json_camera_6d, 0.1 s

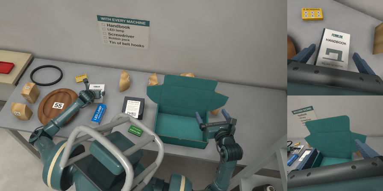R 294 80 961, -13 -61 78, 99 -11 8, 110. L -307 -18 1368, -1 -12 99, 100 0 1, 110. Base. Camera 1964, 2 -59 -81
{"right": {"position": [0.294, 0.080, 0.961], "rotation": [-0.034, -0.781, -0.623, 0.991, -0.108, 0.080], "gripper": 0.110}, "left": {"position": [-0.307, -0.018, 1.368], "rotation": [0.001, -0.992, -0.124, 1.000, -0.001, 0.013], "gripper": 0.110}, "base": [0.000, 0.000, 0.000]}

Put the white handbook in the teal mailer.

{"right": {"position": [0.294, 0.080, 0.962], "rotation": [-0.034, -0.782, -0.623, 0.991, -0.108, 0.081], "gripper": 0.110}, "left": {"position": [-0.309, -0.020, 1.390], "rotation": [0.001, -0.992, -0.123, 1.000, 0.000, 0.013], "gripper": 0.110}, "base": [0.000, 0.000, 0.000]}
